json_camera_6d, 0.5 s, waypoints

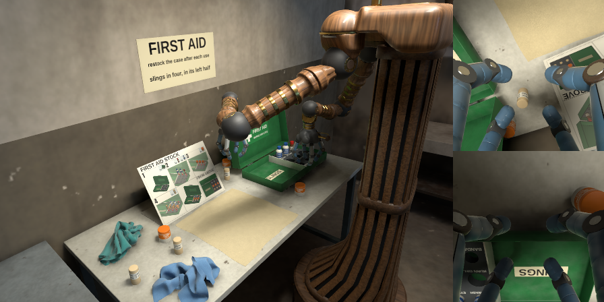R 440 43 1679, 6 92 40, -100 7 -1, 70, tips 0 -45 179, 45 0 179, 0 45 178, -45 0 179. L 31 11 1612, 5 92 40, -37 39 -85, 66, tips 0 43 179, 43 0 179, 0 -43 179, -42 0 179. Base. Camera 1678, -5 -92 -40
{"right": {"position": [0.440, 0.043, 1.679], "rotation": [0.035, 0.395, -0.918, -0.998, 0.068, -0.009], "gripper": 0.070, "thumb": [0.000, -0.045, 0.179], "index": [0.045, 0.000, 0.179], "middle": [0.000, 0.045, 0.178], "ring": [-0.045, 0.000, 0.179]}, "left": {"position": [0.031, 0.011, 1.612], "rotation": [0.928, 0.103, -0.357, -0.368, 0.387, -0.846], "gripper": 0.066, "thumb": [0.000, 0.043, 0.179], "index": [0.043, 0.000, 0.179], "middle": [0.000, -0.043, 0.179], "ring": [-0.042, 0.000, 0.179]}, "base": [0.000, 0.000, 0.000]}

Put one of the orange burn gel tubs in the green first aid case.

{"right": {"position": [0.383, 0.123, 1.587], "rotation": [0.036, 0.393, -0.919, -0.998, 0.062, -0.013], "gripper": 0.070, "thumb": [0.000, -0.044, 0.179], "index": [0.044, 0.000, 0.179], "middle": [0.000, 0.044, 0.178], "ring": [-0.044, 0.000, 0.178]}, "left": {"position": [0.031, 0.011, 1.611], "rotation": [0.928, 0.103, -0.357, -0.368, 0.388, -0.845], "gripper": 0.066, "thumb": [0.000, 0.042, 0.179], "index": [0.042, 0.000, 0.179], "middle": [0.000, -0.042, 0.179], "ring": [-0.042, 0.000, 0.179]}, "base": [0.000, 0.000, 0.000]}
